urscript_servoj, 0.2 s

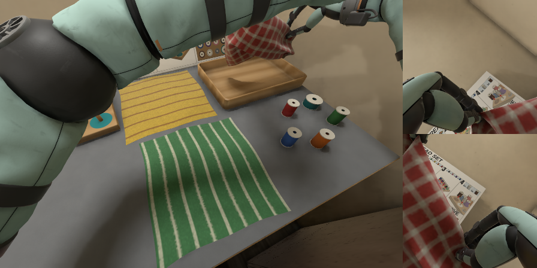R joints 87 58 -19 72 103 -68 14, 770 -232 152, 32 44 -84, 78 38 50, 0, tips 12 30 103, 18 42 105, 4 43 106. L joints 131 15 -63 63 56 -114 113, 713 -104 241, 65 13 -75, -73 -15 -67, 0, tips 12 -35 104, 18 -41 105, 3 -38 104. Torso joints 53. Base. Head 0 28. Camera 304 -2 316, 60 0 -80, 0 -100 0
servoj([1.5179, 1.0205, -0.3249, 1.2610, 1.8025, -1.1891, 0.2497]) # right
rq_move(255) # right
set_thumb([0.012, 0.030, 0.103]) # right
set_index([0.018, 0.042, 0.105]) # right
set_middle([0.004, 0.043, 0.106]) # right
servoj([2.2880, 0.2687, -1.1032, 1.0954, 0.9844, -1.9861, 1.9637]) # left
rq_move(255) # left
set_thumb([0.012, -0.035, 0.104]) # left
set_index([0.018, -0.041, 0.105]) # left
set_middle([0.003, -0.038, 0.104]) # left
set_torso([0.053])
set_base([0.000, 0.000, 0.0000])
set_head([-0.0003, 0.4888])

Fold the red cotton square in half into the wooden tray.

rq_move(117) # right
set_thumb([0.012, 0.009, 0.104]) # right
set_index([0.018, 0.070, 0.105]) # right
set_middle([0.003, 0.070, 0.105]) # right
servoj([2.2877, 0.2692, -1.1035, 1.0963, 0.9837, -1.9858, 1.9639]) # left
set_thumb([0.019, -0.071, 0.081]) # left
set_index([0.015, -0.017, 0.090]) # left
set_middle([0.005, -0.027, 0.096]) # left
